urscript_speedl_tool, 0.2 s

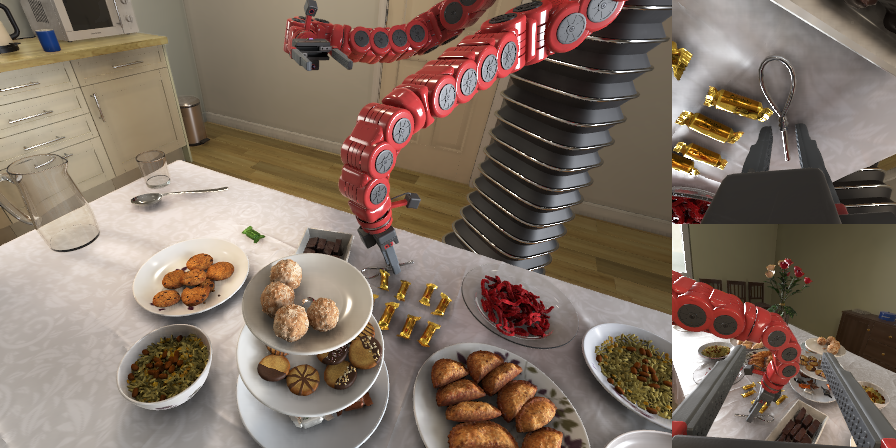R -12 162 784, 36 7 -93, -93 -3 -36, 80. L 141 533 573, 35 93 13, -35 0 94, 24. Camera 1298, 2 59 80, 100 -3 0

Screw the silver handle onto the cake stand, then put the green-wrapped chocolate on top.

speedl(in_tool([0.000, 0.000, 0.000, 0.00, 0.00, 0.00]), a=5) # right
rq_move(0) # right
speedl(in_tool([-0.002, 0.000, -0.004, 0.00, 0.00, 0.00]), a=5) # left
rq_move(255) # left
